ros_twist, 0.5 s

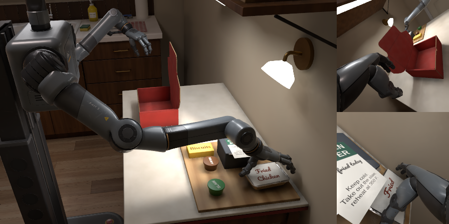R 752 -317 43, 4 0 -100, 100 6 4, 96, tips 17 -37 106, 32 130 107, 6 131 107, -20 131 104. L 411 492 236, 31 -14 -94, -62 72 -31, 62, tips 17 -8 124, 27 -86 125, 6 -86 125, -13 -40 67. Base. Camera 311 -1103 770, 12 86 -49, 99 -16 -3

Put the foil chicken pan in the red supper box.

right_twist: {linear: {x: 0.000, y: -0.001, z: -0.021}, angular: {x: 0.00, y: 0.00, z: 0.00}}
right_gripper: {position: 0.096}
right_thumb: {thumb_x: 0.000, thumb_y: 0.000, thumb_z: 0.000}
right_index: {index_x: 0.000, index_y: -0.002, index_z: 0.002}
right_middle: {middle_x: 0.000, middle_y: 0.000, middle_z: 0.000}
right_ring: {ring_x: 0.000, ring_y: 0.000, ring_z: 0.000}
left_twist: {linear: {x: 0.001, y: -0.002, z: 0.000}, angular: {x: 0.00, y: 0.00, z: 0.00}}
left_gripper: {position: 0.062}
left_thumb: {thumb_x: 0.000, thumb_y: 0.000, thumb_z: 0.000}
left_index: {index_x: 0.000, index_y: 0.000, index_z: 0.000}
left_middle: {middle_x: 0.000, middle_y: 0.000, middle_z: 0.000}
left_ring: {ring_x: 0.000, ring_y: 0.000, ring_z: 0.000}
cmd_vel: {linear: {x: 0.000, y: 0.000}, angular: {z: 0.000}}
